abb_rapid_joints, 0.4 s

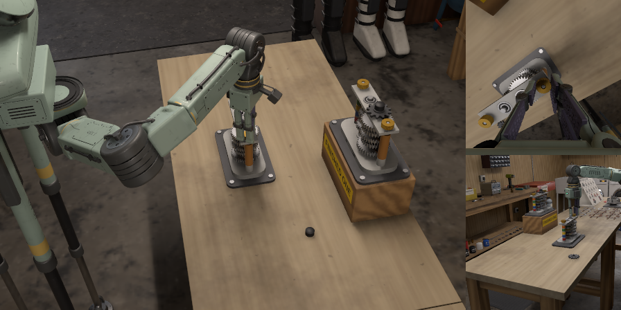R joints 66 110 -74 108 114 -98 -98, 664 -61 156, 1 0 -100, -59 -81 0, 26. Torso joints 606. Base. Camera 459 -1108 1054, 11 73 -68, 98 -19 -4
MoveAbsJ [66.3,110.2,-74.4,107.5,114.0,-97.6,-98.3], vmax, fine, tool0;
g_MoveTo 25.8;
Set_torso [606.3];
Set_base [0.0,0.0,0.0];

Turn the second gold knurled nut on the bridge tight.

MoveAbsJ [66.8,112.4,-75.9,107.5,115.4,-95.8,-47.5], vmax, fine, tool0;
g_MoveTo 16.0;
Set_base [0.2,-0.1,0.0];
